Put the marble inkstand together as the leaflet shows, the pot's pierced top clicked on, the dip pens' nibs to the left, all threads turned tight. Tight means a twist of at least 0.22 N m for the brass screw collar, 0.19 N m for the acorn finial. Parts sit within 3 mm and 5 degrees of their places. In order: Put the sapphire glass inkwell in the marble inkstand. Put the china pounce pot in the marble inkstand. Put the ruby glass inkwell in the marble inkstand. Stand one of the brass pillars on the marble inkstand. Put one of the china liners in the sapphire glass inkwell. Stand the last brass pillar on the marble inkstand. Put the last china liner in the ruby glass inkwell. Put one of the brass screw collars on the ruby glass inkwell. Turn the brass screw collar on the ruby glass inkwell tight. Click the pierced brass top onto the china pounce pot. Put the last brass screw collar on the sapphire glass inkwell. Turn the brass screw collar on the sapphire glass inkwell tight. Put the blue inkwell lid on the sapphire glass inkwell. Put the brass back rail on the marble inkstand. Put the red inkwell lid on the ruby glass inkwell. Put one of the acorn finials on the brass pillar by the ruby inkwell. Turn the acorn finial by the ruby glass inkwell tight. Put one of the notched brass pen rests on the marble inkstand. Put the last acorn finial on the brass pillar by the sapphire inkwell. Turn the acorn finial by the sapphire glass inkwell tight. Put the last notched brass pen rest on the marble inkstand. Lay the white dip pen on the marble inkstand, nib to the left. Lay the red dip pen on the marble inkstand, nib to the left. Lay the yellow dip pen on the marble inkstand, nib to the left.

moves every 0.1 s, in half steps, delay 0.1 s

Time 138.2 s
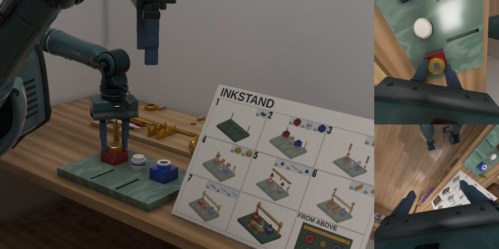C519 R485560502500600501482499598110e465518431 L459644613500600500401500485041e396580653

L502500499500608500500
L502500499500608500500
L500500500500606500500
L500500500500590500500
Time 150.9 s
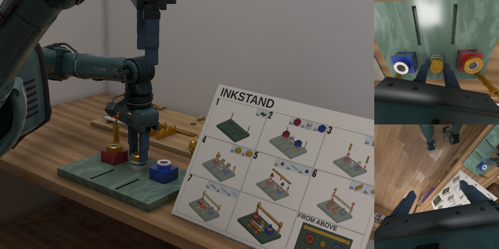C519 R485560502500600501482499598110e465518431 L475645600500600500441500581035e417599647

L500500500500500500516
hold
hold
hold
L500496500
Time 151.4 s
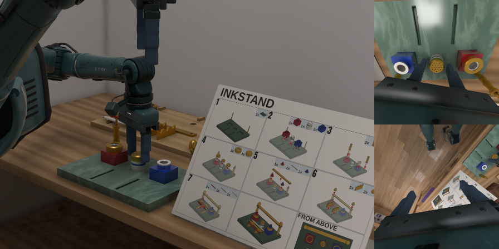C519 R485560502500600501482499598110e465518431 L475645600500600500441500581051e417599647

L500492500
L500486500
L500482500
L500480500
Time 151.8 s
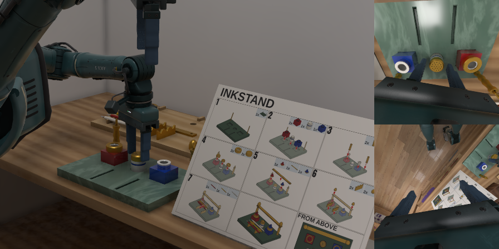C519 R485560502500600501482499598110e465518431 L475643600500600500441500581051e417598647

L500482500
L501488502
hold
hold
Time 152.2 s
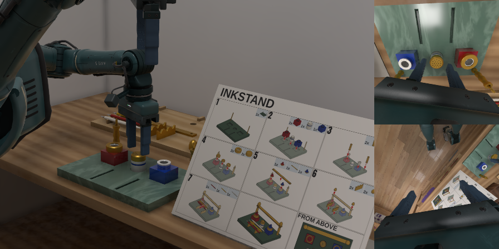C519 R485560502500600501482499598110e465518431 L475639600500600500441500581051e417597647

hold
hold
Le502478506
Le502462511
L500500500e502458511
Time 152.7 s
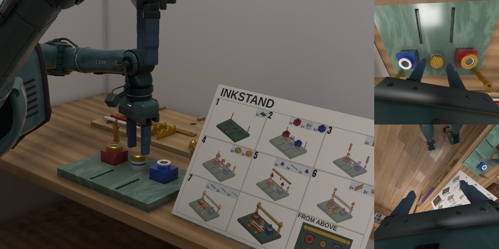C519 R485560502500600501482499598110e465518431 L475639600500600500441500581051e418593648

Le501464509
L499500498498500501500e503462508
L500500500e503466505
Le503464505
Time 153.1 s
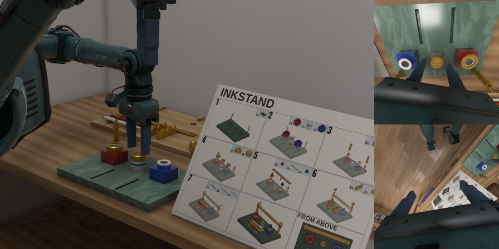C519 R485560502500600501482499598110e465518431 L475639600500600500441500581051e418586650

Le502470503
Le502470503
Le504470502
hold
